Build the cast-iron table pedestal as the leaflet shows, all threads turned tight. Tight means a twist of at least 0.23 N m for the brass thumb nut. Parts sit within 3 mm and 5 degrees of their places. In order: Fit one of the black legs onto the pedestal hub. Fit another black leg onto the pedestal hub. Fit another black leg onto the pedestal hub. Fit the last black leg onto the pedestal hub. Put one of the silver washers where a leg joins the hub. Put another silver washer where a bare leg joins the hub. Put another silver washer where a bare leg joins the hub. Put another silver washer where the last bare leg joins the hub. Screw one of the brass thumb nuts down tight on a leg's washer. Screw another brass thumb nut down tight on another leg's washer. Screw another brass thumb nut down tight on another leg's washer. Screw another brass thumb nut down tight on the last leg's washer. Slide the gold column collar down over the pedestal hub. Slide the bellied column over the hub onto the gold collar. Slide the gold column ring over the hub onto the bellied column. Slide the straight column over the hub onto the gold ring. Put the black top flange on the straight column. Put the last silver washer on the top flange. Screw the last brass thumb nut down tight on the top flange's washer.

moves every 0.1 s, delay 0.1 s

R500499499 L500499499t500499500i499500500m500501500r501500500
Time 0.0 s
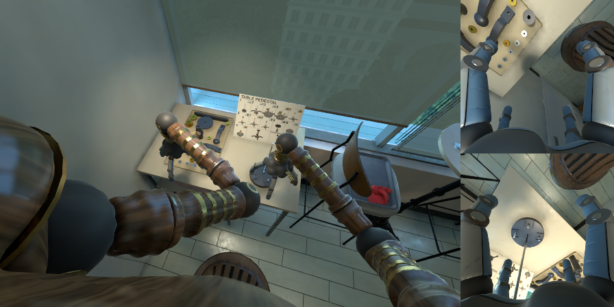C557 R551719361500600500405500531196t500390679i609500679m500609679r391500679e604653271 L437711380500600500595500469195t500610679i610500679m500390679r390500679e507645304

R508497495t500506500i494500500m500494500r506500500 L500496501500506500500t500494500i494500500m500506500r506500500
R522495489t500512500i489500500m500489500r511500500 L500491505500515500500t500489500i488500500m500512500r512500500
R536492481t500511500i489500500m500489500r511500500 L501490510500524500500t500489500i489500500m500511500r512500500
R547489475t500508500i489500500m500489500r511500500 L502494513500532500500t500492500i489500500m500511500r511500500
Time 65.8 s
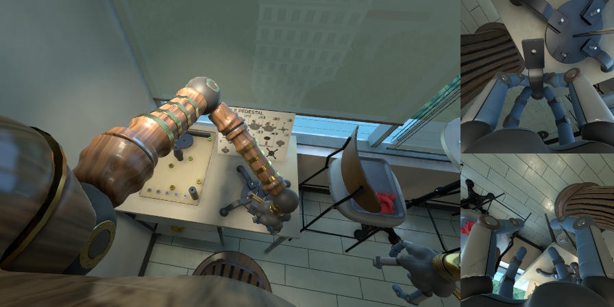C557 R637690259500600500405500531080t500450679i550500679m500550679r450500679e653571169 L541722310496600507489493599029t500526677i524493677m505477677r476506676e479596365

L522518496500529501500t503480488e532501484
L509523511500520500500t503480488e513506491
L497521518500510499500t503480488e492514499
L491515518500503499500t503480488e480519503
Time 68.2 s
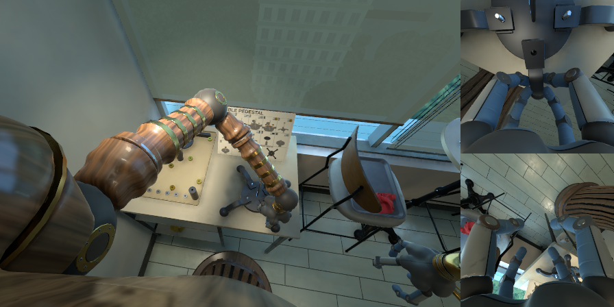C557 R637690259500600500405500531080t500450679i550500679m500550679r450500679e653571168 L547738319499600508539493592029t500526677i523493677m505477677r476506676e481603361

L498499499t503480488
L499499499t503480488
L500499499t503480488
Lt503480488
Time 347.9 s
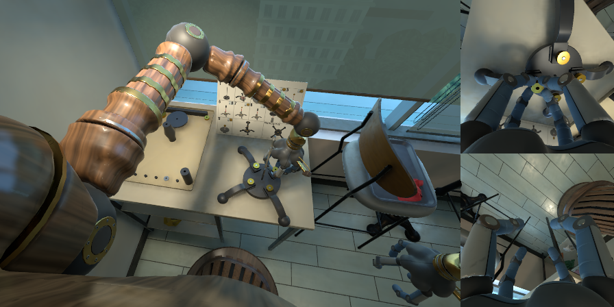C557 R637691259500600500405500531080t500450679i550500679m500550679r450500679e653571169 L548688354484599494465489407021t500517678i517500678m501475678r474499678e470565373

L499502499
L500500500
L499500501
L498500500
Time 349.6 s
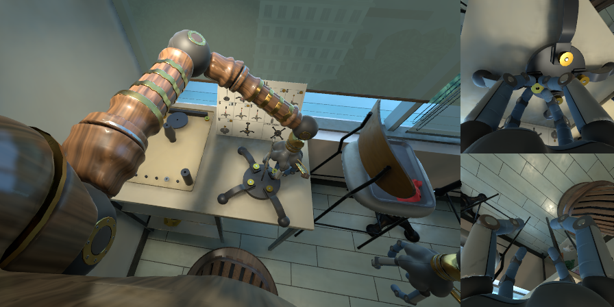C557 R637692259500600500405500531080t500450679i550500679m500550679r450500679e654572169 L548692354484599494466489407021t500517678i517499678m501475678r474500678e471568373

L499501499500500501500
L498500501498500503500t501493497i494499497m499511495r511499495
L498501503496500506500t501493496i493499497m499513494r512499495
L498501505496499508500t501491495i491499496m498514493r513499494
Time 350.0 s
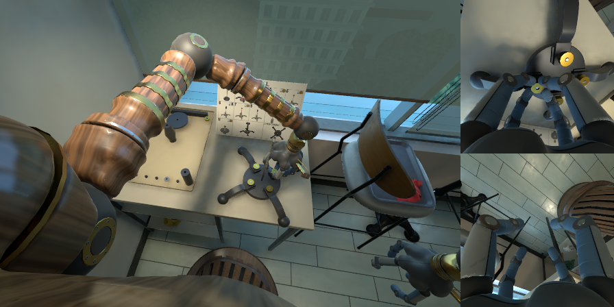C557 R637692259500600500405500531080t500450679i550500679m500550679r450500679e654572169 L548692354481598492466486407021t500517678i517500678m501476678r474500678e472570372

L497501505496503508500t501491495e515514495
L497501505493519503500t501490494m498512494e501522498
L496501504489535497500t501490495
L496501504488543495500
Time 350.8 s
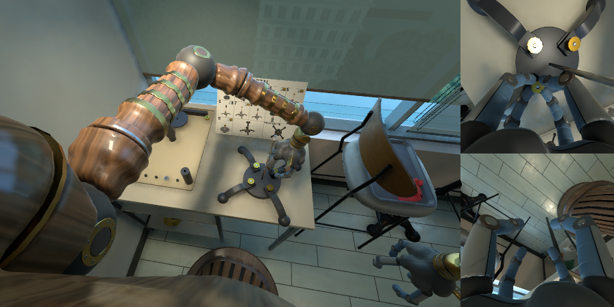C557 R637690260500600500405500531080t500450679i550500679m500550679r450500679e654571169 L548690355473595488409470472021t500518679i519501679m503478676r476501677e474577372

L499501503493524497500t501488494r508497497
L500502503498508499500t501488494
L500502503t501489494
Lt501489493m495509496
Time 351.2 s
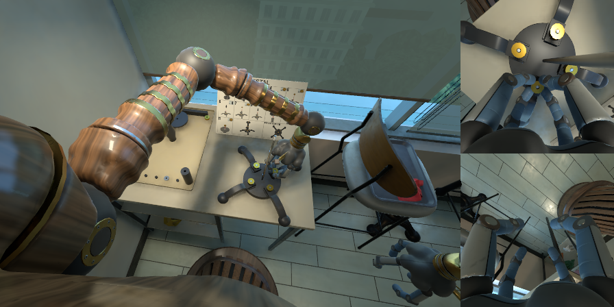C557 R637690260500600500405500531080t500450679i550500679m500550679r450500679e654571169 L548691355472595487404472503021t500518679i519501679m503478677r477501677e474578371

Lt501492496i491499495m496507498r506498498
Lt500498499i497500498m499502499r502499499
Lt500501500i501500500m500499500r499500500
Lt500501500i501499500r498500500
Lt500501499i501499499m499498500r498500500
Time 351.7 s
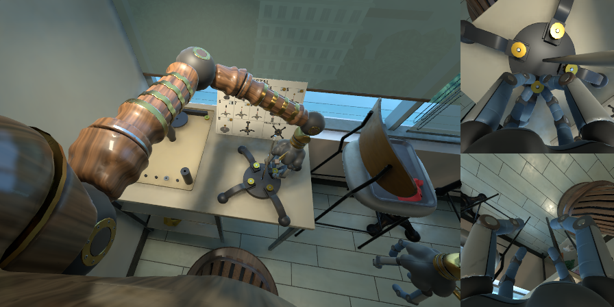C557 R637690260500600500405500531080t500450679i550500679m500550679r450500679e654571169 L548691355472595488404472503023t500520679i521502680m504477677r476501677e473578371

Lt500501499i501499499m499497500r497500500
Lt500501499i502499499m499496500
Lm499497500r500499500
L499498500501496500500m499500500r502500500
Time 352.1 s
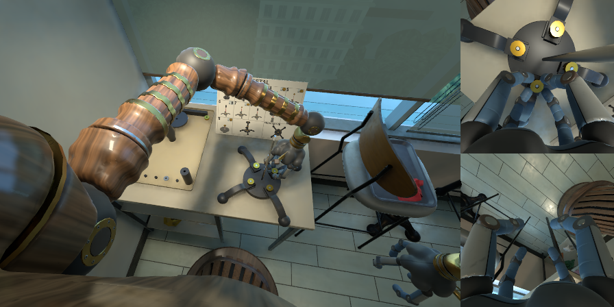C557 R637690259500600500405500531080t500450679i550500679m500550679r450500679e654571169 L547691355472595488404472503030t500523679i524501680m503474677r473501677e473578371

L500494500506480502500i500499500m500503500r504500500
L501491500511464505500i499500500m500504500r504500500e506493499
L501493500513458506500t500502500i501500500m500504500r502500500e506492499
L500497499513457505500t500503500i502500500m499501501r499499501e505497499
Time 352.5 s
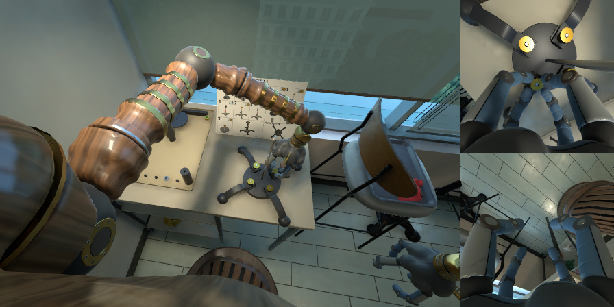C557 R637690259500600500405500531080t500450679i550500679m500550679r450500679e654571169 L548689356472595488409470472029t500523679i525500679m503475677r476501677e474577371

L498500499512456505500m498499501e501497500
L498499500513454505500m498498501r498499501
L498499500513454506500r498500501e505499499
L499498500513455506500i500499500m499499501
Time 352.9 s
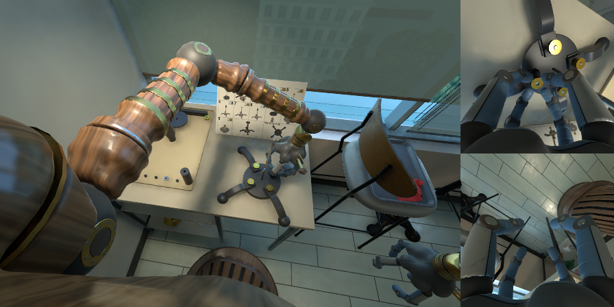C557 R637690259500600500405500531080t500450679i550500679m500550679r450500679e653571169 L548689356472595488451475417031t500526679i526501679m501476678r476500678e474574371

L499499499513455506500e505496499
L499500498514454506500
L499499499514454506500e504496499
L499499499513455505500
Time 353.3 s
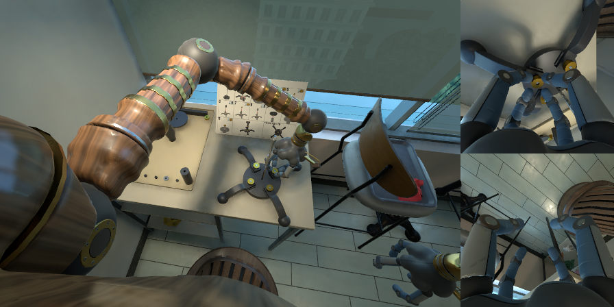C557 R637690259500600500405500531080t500450679i550500679m500550679r450500679e653571169 L548688356472595488519493402032t500526679i526500679m500474679r475500678e476572371

L498500500513455505500e505496499
L497504499513454506500
L497505498512460505500e506499498
L497504498507478503500
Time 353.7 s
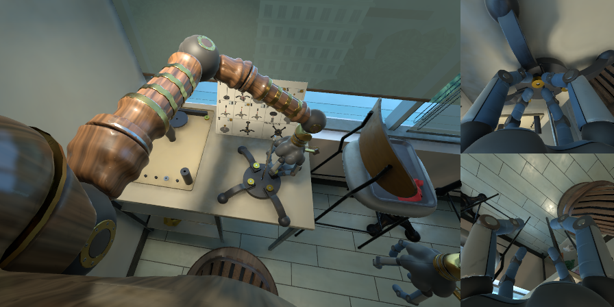C557 R637690259500600500405500531080t500450679i550500679m500550679r450500679e654571169 L548689356472595487577514438032t500526679i526500679m500474679r475500678e477571371

hold
hold
L499499499500500499500
hold
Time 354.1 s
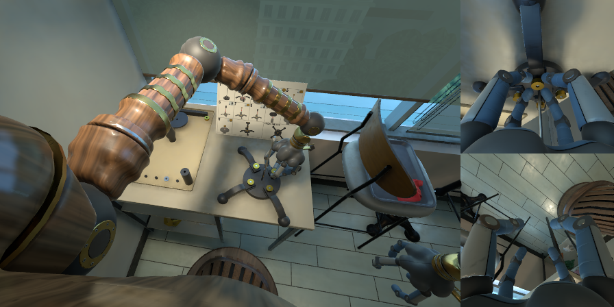C557 R637691259500600500405500531080t500450679i550500679m500550679r450500679e653571169 L547692355472595488587520455032t500526679i526500679m500474679r475500678e477571371

hold
L499500499t500496500i495500499m500504500r503500500
L498501499499503500500t500495500i494500499m500505500r504500500
L498501499495520497500t500495500i494500500m500505500r504500500e493518501
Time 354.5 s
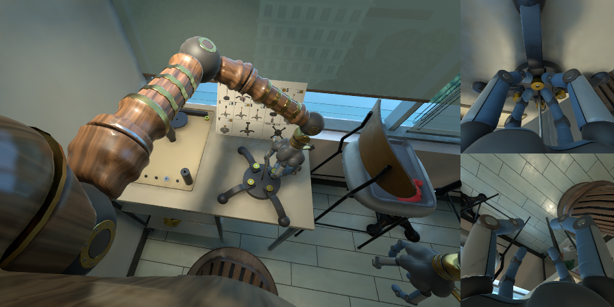C557 R637691259500600500405500531080t500450679i550500679m500550679r450500679e654571169 L548692355472595488587519455030t500525679i525500679m500475679r475500679e477571371

L499500499490537495500t500499500i500501500m500505500r505500500
L498500499487544494500t500498498i497501498m500504498r503500498
L498499499487544494500t500494497i491501495m500508495r508499496e501505499
L499500499487544495500t500491495i486501493m501512493r512498493
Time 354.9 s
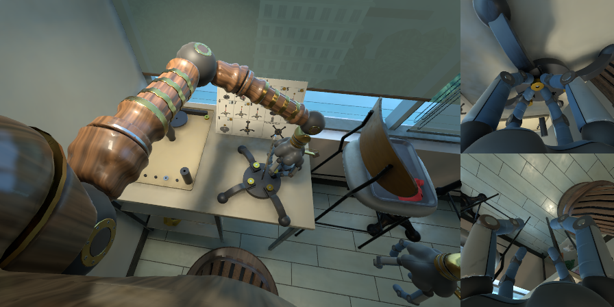C557 R637689259500600500405500531080t500450679i550500679m500550679r450500679e654570168 L547690355473595488558506419024t500523679i523499679m500479680r478501679e474576371

L499499499487544495500t500490496i485501493e503505498
L499499499487543494500t500491495i486501493
L499499499487543494500e502504499
L498499499488544494500i487502493r512498494
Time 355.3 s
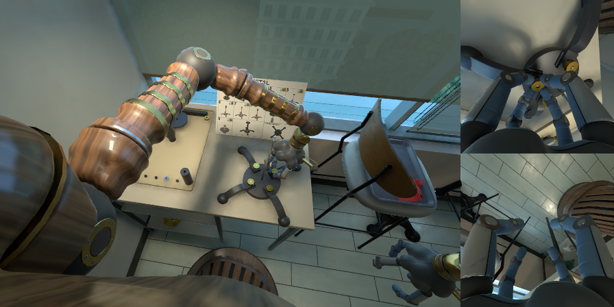C557 R637691259500600500405500531080t500450679i550500679m500550679r450500679e653571169 L547692355472595488496486401022t500522679i522499679m499480678r479501678e473578371

L498499498487544494500t500490495e502504499
L498499498487544495500
L498499498487544495500e502504499
L498500499487543495500
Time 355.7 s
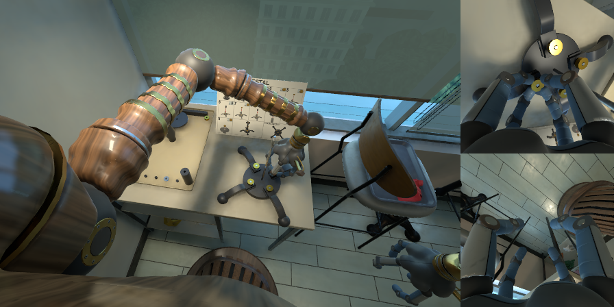C557 R637691259500600500405500531080t500450679i550500679m500550679r450500679e653571168 L548692355473595488434473430022t500522679i521499679m500480677r479501678e472579371

L498500499487543495500e502504499
L498500499487543495500
L498500498491531497500i486502493m502510496r509498496
L498500499496513499500
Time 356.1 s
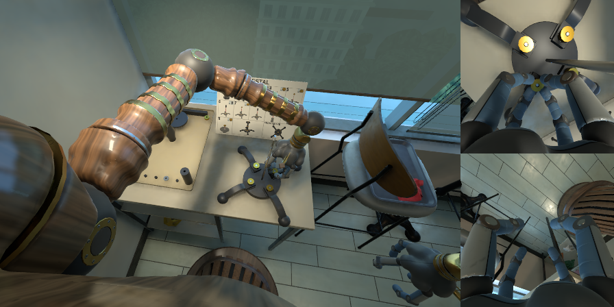C557 R637690259500600500405500531080t500450679i550500679m500550679r450500679e653571169 L548691355473595488405472491022t500522679i522500679m500480677r480501677e472579371

hold
L497501499
Lt500492496i487502493m501510496r507499497
Lt500496498i494501497m501504498r503500498
Lt500501500i501500500m500500499r500501500
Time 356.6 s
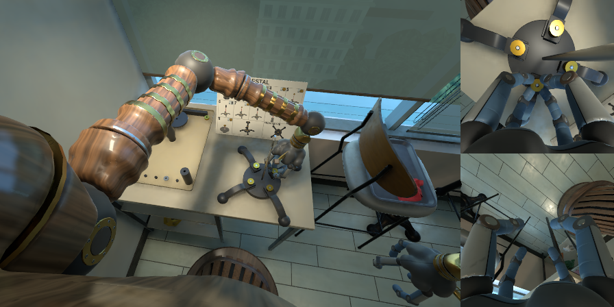C557 R637690259500600500405500531080t500450679i550500679m500550679r450500679e653571169 L548691356472595489404473503022t500521679i522500679m500479678r480500677e472580371

Lt500501500i501500500m500499500r499500500
Lt500502500i502500500m500499500r498500500
Lt500502500i502500500m500498500r498500500
Lt500503500i503500500m500497500r497500500
Lm500497500
